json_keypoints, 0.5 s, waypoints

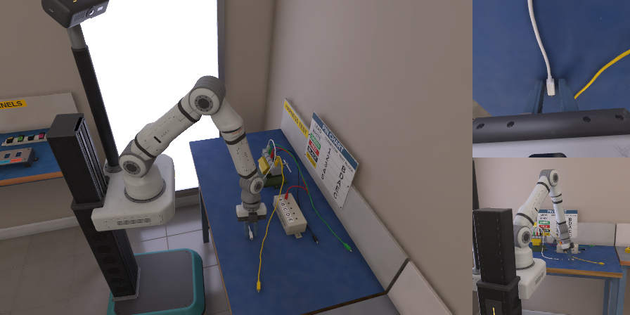R 463 -199 14, -1 -28 -96, 100 0 -1, 23. Base. Camera 274 -946 1047, 12 75 -64, 99 -15 2
{"arm": {"points": [463.9, -164.9, 129.6, 441.4, -198.6, 14.6, 484.2, -198.8, 14.3]}, "base": [0.0, 0.0, 0.000]}

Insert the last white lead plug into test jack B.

{"arm": {"points": [464.0, -164.5, 127.5, 452.4, -198.7, 12.6, 472.6, -198.8, 12.3]}, "base": [-0.2, 0.0, 0.000]}
